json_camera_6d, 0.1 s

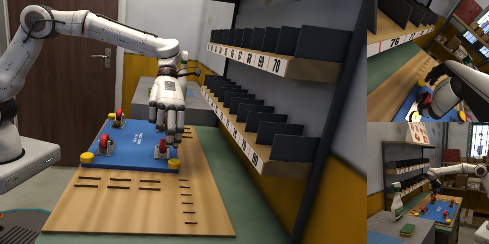R -43 48 856, -13 94 31, 16 33 -93, 71, tips 21 21 176, 34 113 178, 9 113 177, -14 57 93, -30 55 84. Base. Camera 423, 12 -94 -31
{"arm": {"position": [-0.043, 0.048, 0.856], "rotation": [0.978, 0.067, 0.198, 0.165, 0.333, -0.929], "gripper": 0.071, "thumb": [0.021, 0.021, 0.176], "index": [0.034, 0.113, 0.178], "middle": [0.009, 0.113, 0.177], "ring": [-0.014, 0.057, 0.093], "little": [-0.030, 0.055, 0.084]}, "base": [0.000, 0.000, 0.000]}

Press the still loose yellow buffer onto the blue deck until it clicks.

{"arm": {"position": [-0.083, 0.019, 0.865], "rotation": [0.961, 0.041, 0.273, 0.244, 0.335, -0.910], "gripper": 0.071, "thumb": [0.021, 0.021, 0.176], "index": [0.034, 0.112, 0.178], "middle": [0.009, 0.112, 0.178], "ring": [-0.014, 0.057, 0.093], "little": [-0.030, 0.055, 0.084]}, "base": [0.000, 0.000, 0.000]}
